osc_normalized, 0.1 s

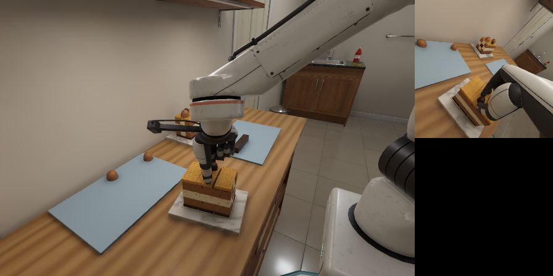R 501 117 153, 0 -2 -100, 51 -86 1, 6, tips 20 48 176, 22 88 178, 9 63 94, -14 59 84, -30 57 76. Base. Camera 261 506 509, 46 -75 -47, -85 -52 -1

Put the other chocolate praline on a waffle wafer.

[0.000, 0.000, 0.000, 0.000, 0.000, 0.000, 1.00, 0.000, 0.000, 0.000, 0.000, 0.000, 0.000, 0.000, 0.000, 0.000, 0.000, 0.000, 0.000, 0.000, 0.000, 0.000, 0.000, 0.000, 0.000]
